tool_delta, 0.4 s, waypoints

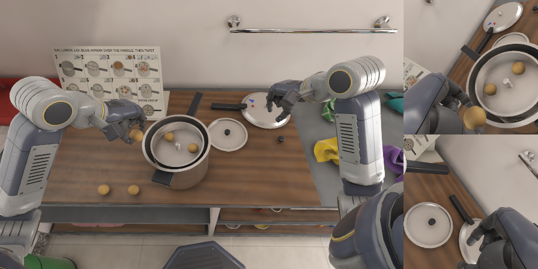R 216 438 389, 0 100 0, -40 0 92, 14, tips 15 26 125, 15 67 125, 7 44 74, -10 40 66, -21 39 60. L -179 434 309, -1 100 -1, -51 -2 -86, 16, tips 15 -26 125, 15 -69 125, 6 -45 63, -10 -42 56, -22 -42 51. Base. Head -8 54. Camera 693, 0 82 58, 100 0 0

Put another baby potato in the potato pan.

R500500500500500500501t500500500i500499499m500500500r500500500l500500500 L542479516497499533485t501491498i501509498m500500500r500500500l501501500 B500500499 E501500
